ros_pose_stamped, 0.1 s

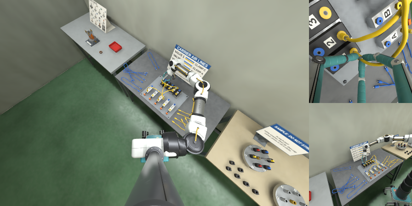R 699 -127 108, -5 45 -89, 30 86 42, 5, tips 0 -12 199, 6 6 200, -4 5 199. Base. Head -2 69. Camera 33 -10 1142, 36 -1 -93, -4 -100 0
pose: {position: {x: 0.6990, y: -0.1266, z: 0.1080}, orientation: {x: -0.143, y: -0.962, z: -0.227, w: 0.061}}
gripper: {position: 0.0051}
thumb: {thumb_x: 0.0000, thumb_y: -0.0117, thumb_z: 0.1991}
index: {index_x: 0.0062, index_y: 0.0060, index_z: 0.1998}
middle: {middle_x: -0.0036, middle_y: 0.0055, middle_z: 0.1993}
base: {forward: 0.0000, left: 0.0000, turn_left: 0.000}
head: {pan: -0.037, tilt: 1.200}

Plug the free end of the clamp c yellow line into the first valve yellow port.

pose: {position: {x: 0.6984, y: -0.1266, z: 0.1012}, orientation: {x: -0.143, y: -0.962, z: -0.226, w: 0.061}}
gripper: {position: 0.0126}
thumb: {thumb_x: 0.0000, thumb_y: 0.0058, thumb_z: 0.1931}
index: {index_x: -0.0148, index_y: -0.0085, index_z: 0.1893}
middle: {middle_x: 0.0154, middle_y: -0.0086, middle_z: 0.1898}
base: {forward: -0.0001, left: 0.0000, turn_left: 0.000}
